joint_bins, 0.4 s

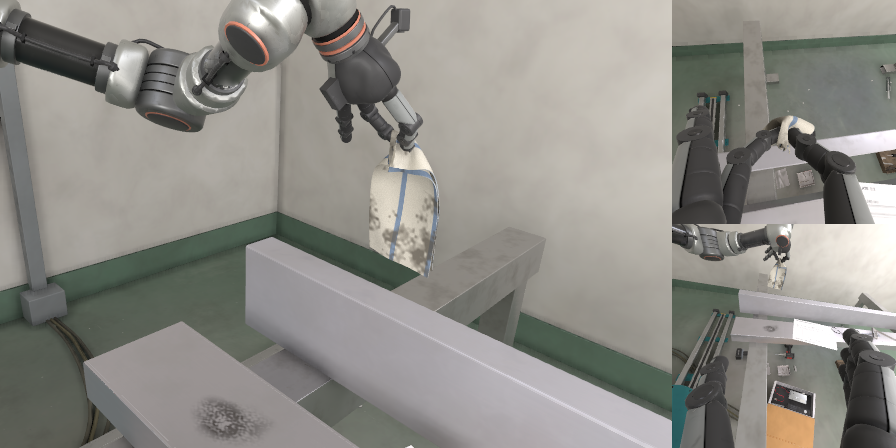R joints 47 27 -26 106 -92 74 -135, 530 -33 999, 17 89 -41, 96 -6 28, 126, tips 0 -75 145, 23 74 147, 0 74 147, -23 74 147. L joints 51 56 -33 92 24 -113 172, 590 674 932, 12 65 -75, 98 -19 0, 0, tips 0 12 145, 23 -88 141, 0 -5 148, -23 -88 141. Torso joints 551. Camera 971 112 1073, -60 71 -37, 74 66 7

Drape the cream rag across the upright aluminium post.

128 128 128 128 128 128 128 255 128 128 128 128 128 128 128 128 128 128 128 128 108 99 154 94 87 137 129 0 128 128 128 128 128 128 128 128 128 128 128 128 129
